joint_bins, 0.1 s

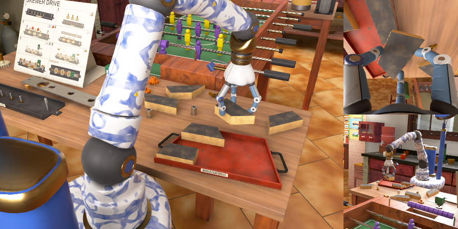R joints 12 24 -16 96 7 62 10, 480 -194 118, -1 0 -100, 76 -65 -1, 73, tips 0 -50 147, 36 20 146, -37 21 146. Torso joints 562. Base. Camera -375 -302 627, 79 29 -54, 34 -94 -1

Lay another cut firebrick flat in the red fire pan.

126 124 121 134 131 126 154 103 128 128 128 128 128 128 128 128 128 128 128 128 128
